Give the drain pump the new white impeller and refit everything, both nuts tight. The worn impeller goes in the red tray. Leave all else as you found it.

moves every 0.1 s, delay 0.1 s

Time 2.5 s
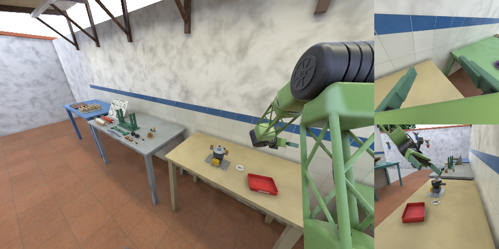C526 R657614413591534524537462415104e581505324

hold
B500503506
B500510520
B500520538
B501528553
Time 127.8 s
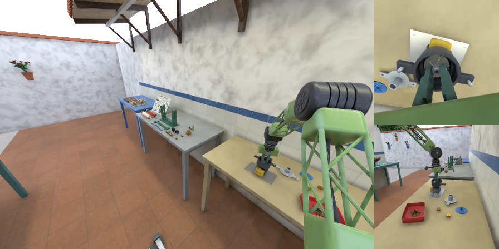C526 R639664423501600500408501538016e604527342

R500505500
hold
R500500500
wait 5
R500500500500500500512
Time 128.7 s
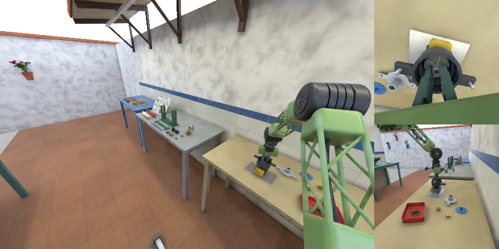C526 R639665423501600500408501538016e604527342

hold
hold
hold
hold
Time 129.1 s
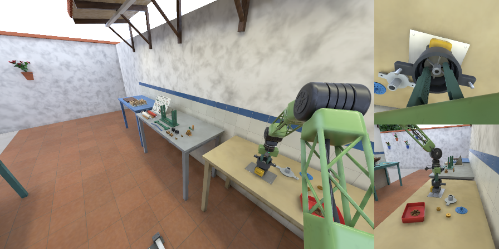C526 R639665423501600500408501538028e604527342

R500489500
R500474500500500500505
R507468499502501500500
R518472499504502499500
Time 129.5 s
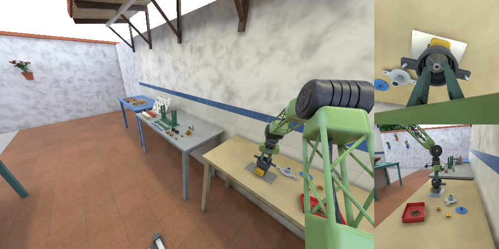C526 R639658423501600500408501538033e603525340

R534485498505504498500
R548496497507506497500
R556507496508507496500
R557512495508507496500
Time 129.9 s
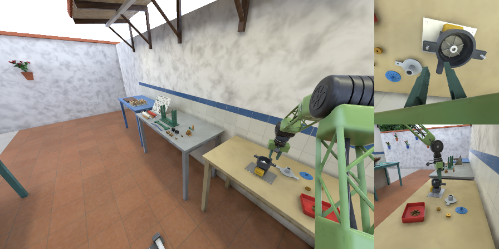C526 R655654422505600508411500545033e608522334

R556516496508506496500
R556519496508506496500
R555519495507506495500
R555519495507506495500
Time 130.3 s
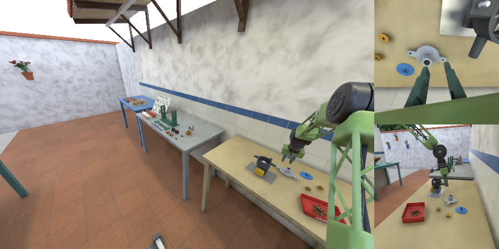C526 R679660420511598519415500553033e621526332

R554521496507506495500
R554522496508506495500
R553521496508506495500
R553522495507506494500
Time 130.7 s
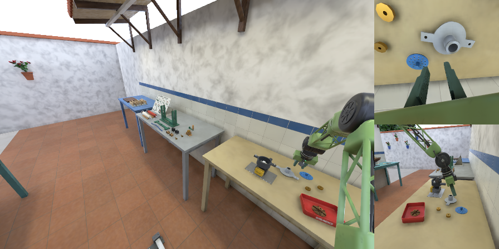C526 R702669418520594527420499560033e634534331

R544519496505504495500
R532514497504503496500
R518507498
R506503500
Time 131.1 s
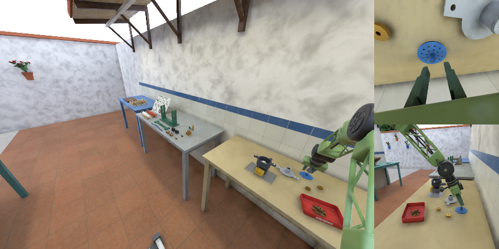C526 R719676416527591532424500565033e645541330

hold
hold
hold
R500509500501500500494
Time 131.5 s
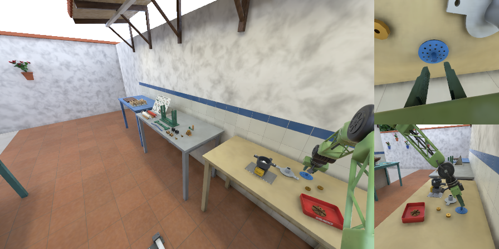C526 R719677417528590533424500565033e646542331

R500519500
R501524500
R500519500
R500511500
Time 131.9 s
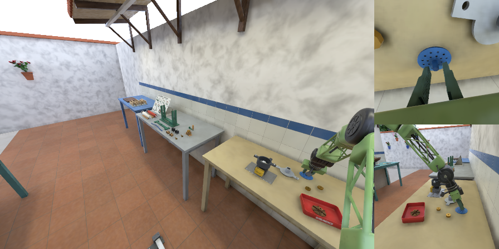C526 R719684417528590533424499565027e648546332

hold
hold
R500500500500500500483
hold
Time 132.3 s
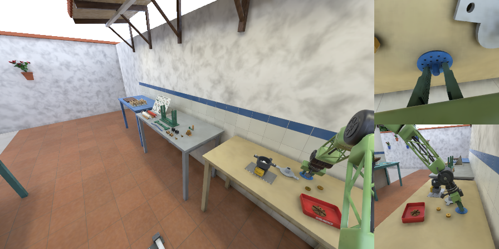C526 R719686417528590533424499565027e648547333

hold
hold
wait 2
R500495500500500500497
R498489500500500500497
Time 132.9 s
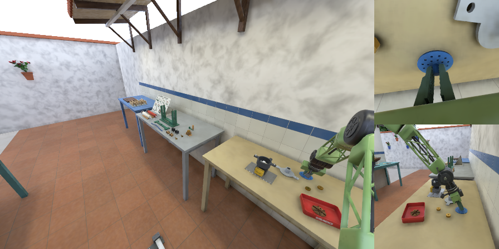C526 R719686417528590533424499565013e648547333

R490479501500499500497
R480473502500498500497
R468469503500497500500
R461470504500496500500
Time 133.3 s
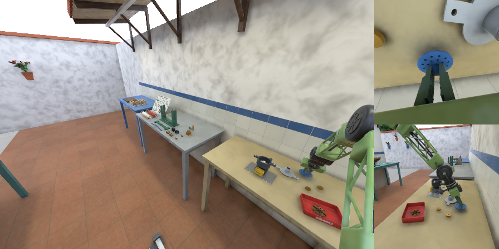C526 R715678417527590534423499564013e644542331

R455471505500496500500
R454473506500495500500
R453475506500495500500
R452477505499495501500
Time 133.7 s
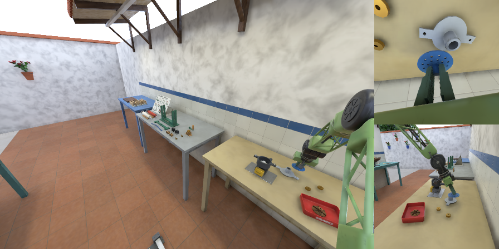C526 R697666419525590536419500559013e632529329

R450479505499495501500
R451480506500494500500
R450482506500494500500
R449482506500494500500
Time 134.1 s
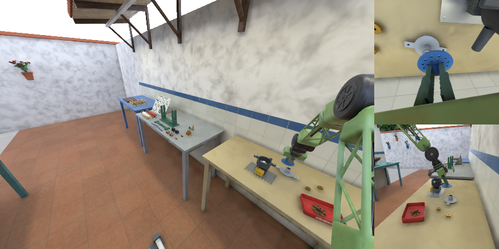C526 R676656422522590537415500552013e618520327

R448485506500494501500
R448489506500494501500
R450496506500494500500
R454502505500494500500
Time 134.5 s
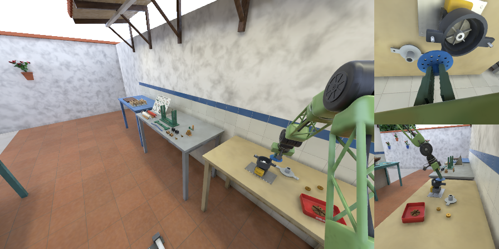C526 R654650424519590539410499545013e605513325

R468511503500495501500
R483515502
R494511501
hold
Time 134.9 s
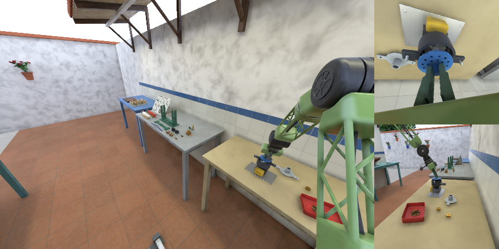C526 R640653426516590540408499539013e599512327

hold
hold
hold
R500501500
R500503500
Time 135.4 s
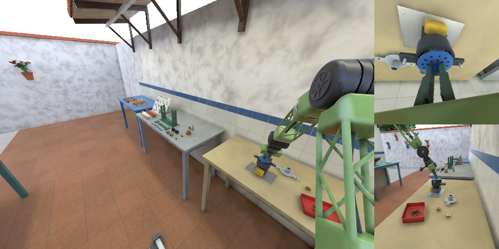C526 R640654426516590540408499539013e599513328

R500505500
R500505500
R500505500
R500505500
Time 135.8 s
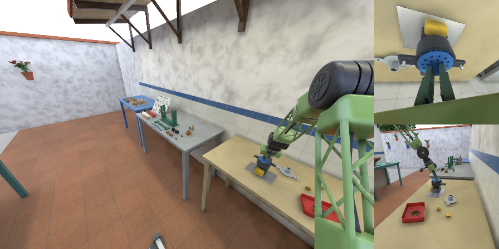C526 R640656426516590540408499539013e599513329

R500506500
R500506500
R500505500
R500505500
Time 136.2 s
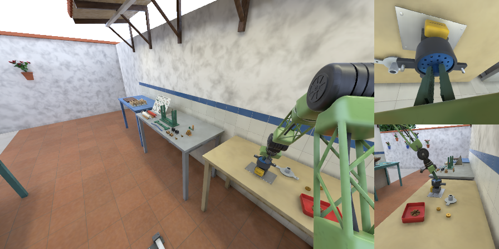C526 R640659426516590540408499539013e600515330

R500505500
R500504500
R500500500
hold
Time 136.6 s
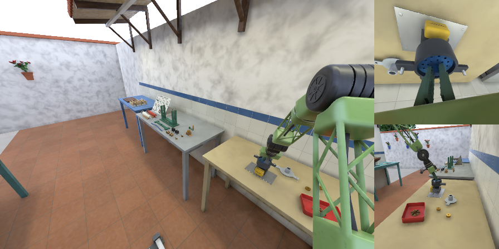C526 R640660426516590540408499539013e600515331

hold
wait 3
R500500500500500500514
hold
hold
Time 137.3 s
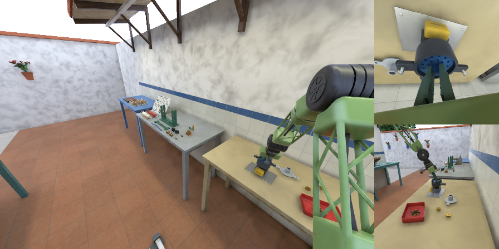C526 R640660426516590540408499539016e600515331

hold
R500495500
R500484500
R502474500500500499525
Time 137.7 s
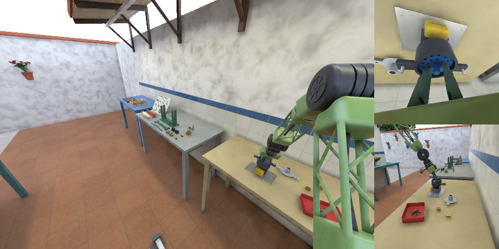C526 R640658426516590540408499539027e600515330

R509472500500501499500
R520480500500502500500
R535494498500504500500
R546507498500505500500
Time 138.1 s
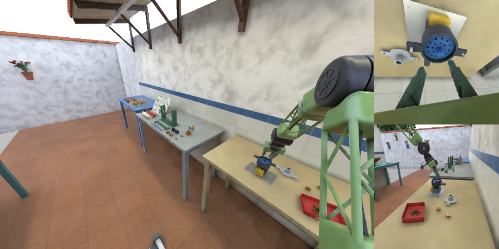C526 R646648426517590540409499540052e600511325

R550517498499506500500
R549523498499506500500
R548525498500506499500
R547527498500505499500
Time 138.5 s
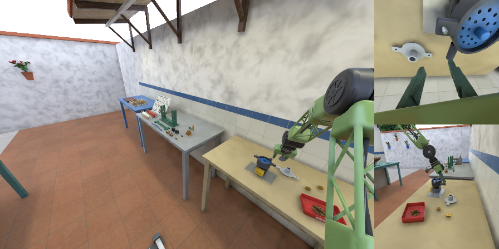C526 R666656425520590538412500548052e611517328

R546529498500505499500
R540526498500505500500
R530521498500503500500
R519513498500502499500
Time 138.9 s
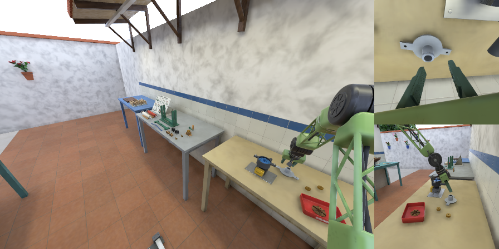C526 R684667424523590536416500554052e624528332

R509506499
hold
hold
hold
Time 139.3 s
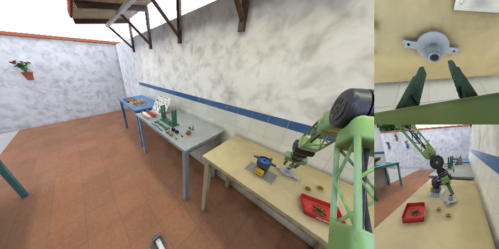C526 R688670423524590535417501555052e627531333

hold
R500511500501500500494
R500522499
R500524499500500501500
R500516499
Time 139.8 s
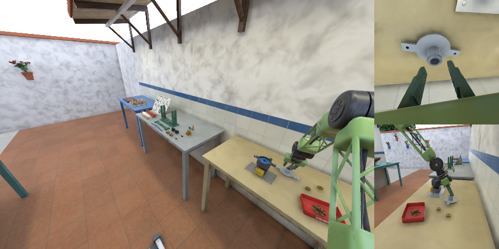C526 R688674423524590536417500555046e629533335

R500511500
R500512500
R500508500
hold
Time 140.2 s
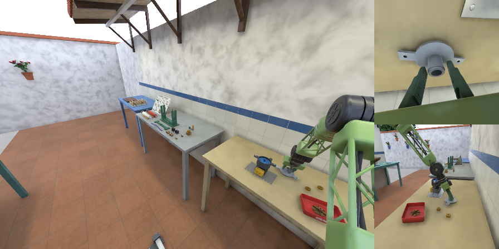C526 R688680423524590536417500555046e630537337

hold
R500499500500500500481
hold
hold
